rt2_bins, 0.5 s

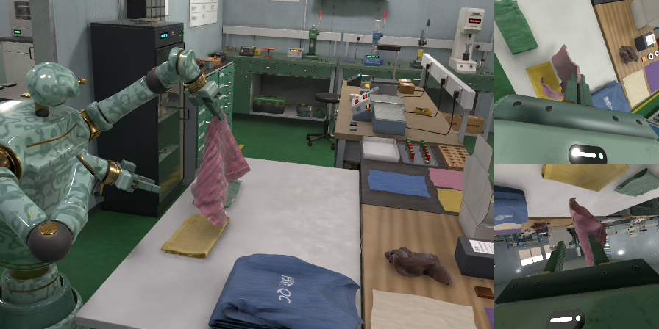R 444 11 1040, 69 58 -42, -65 76 -2, 43. L 596 178 1230, 46 38 -80, 81 -56 20, 3. Base. Camera 974 -1239 1599, -18 92 -34, 98 21 5

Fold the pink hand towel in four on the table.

0 126 129 125 131 130 134 155 133 136 128 174 139 98 255 128 128 128
